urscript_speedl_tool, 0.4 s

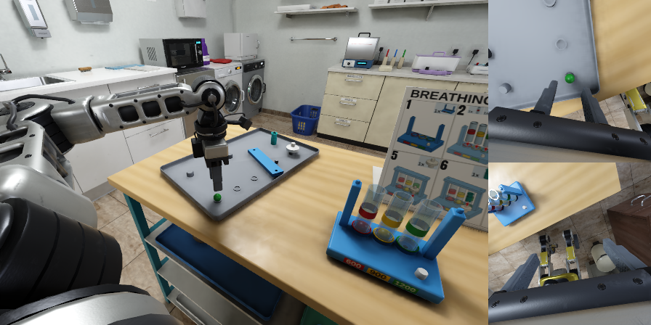R 355 42 5, 0 100 0, 70 0 -71, 110. L -70 307 416, 0 100 0, 29 0 -96, 42. Base. Head 46 32. Camera 379, 0 53 85, 100 0 0

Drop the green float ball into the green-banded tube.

speedl(in_tool([0.000, 0.000, 0.000, 0.00, 0.00, 0.00]), a=5) # right
rq_move(0) # right
speedl(in_tool([0.003, 0.000, 0.098, 0.01, -0.02, 0.02]), a=5) # left
rq_move(158) # left
set_base([0.000, 0.000, 0.000])
set_head([0.00, 0.00])
